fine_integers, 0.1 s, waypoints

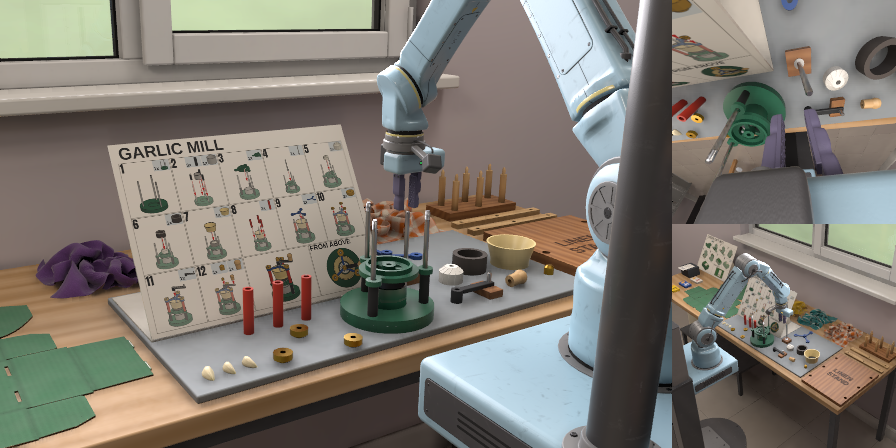R 564 -42 926, 0 1 -100, 8 -100 -1, 21. Base. Camera -412 693 1252, 81 -50 -29, -52 -85 1
56419,-4164,92632,-31316,-1288,3,2111,0,0,0

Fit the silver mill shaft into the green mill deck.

58316,-6097,92506,-31428,-105,-10,2111,4,-53,1
